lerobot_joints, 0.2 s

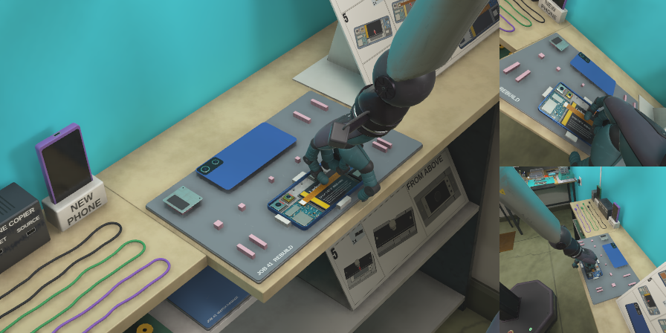R joints 28 61 14 99 -26 -4 -4, 550 -101 24, -15 -2 -99, 98 12 -15, 38, tips 15 10 115, 15 82 116, 7 44 75, -10 41 66, -21 39 60. Torso joints 831. Camera -85 541 834, 61 -46 -64, -64 -76 -6
{"j1.pos": 28.3, "j2.pos": 60.9, "j3.pos": 14.1, "j4.pos": 99.0, "j5.pos": -26.0, "j6.pos": -4.3, "j7.pos": -4.4, "grip.pos": 40, "thumb_x.pos": 15.3, "thumb_y.pos": 9.6, "thumb_z.pos": 115.5, "index_x.pos": 15.3, "index_y.pos": 81.6, "index_z.pos": 115.6, "middle_x.pos": 6.7, "middle_y.pos": 43.9, "middle_z.pos": 74.5, "ring_x.pos": -9.8, "ring_y.pos": 40.5, "ring_z.pos": 66.1, "little_x.pos": -21.5, "little_y.pos": 38.7, "little_z.pos": 59.7, "t1.pos": 830.5}

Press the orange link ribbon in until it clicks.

{"j1.pos": 28.5, "j2.pos": 59.3, "j3.pos": 14.6, "j4.pos": 99.4, "j5.pos": -25.8, "j6.pos": -1.7, "j7.pos": -4.2, "grip.pos": 44, "thumb_x.pos": 15.4, "thumb_y.pos": 9.7, "thumb_z.pos": 115.5, "index_x.pos": 14.3, "index_y.pos": 90.6, "index_z.pos": 118.6, "middle_x.pos": 6.7, "middle_y.pos": 43.9, "middle_z.pos": 74.6, "ring_x.pos": -9.8, "ring_y.pos": 40.6, "ring_z.pos": 66.2, "little_x.pos": -21.3, "little_y.pos": 38.6, "little_z.pos": 59.7, "t1.pos": 830.1}
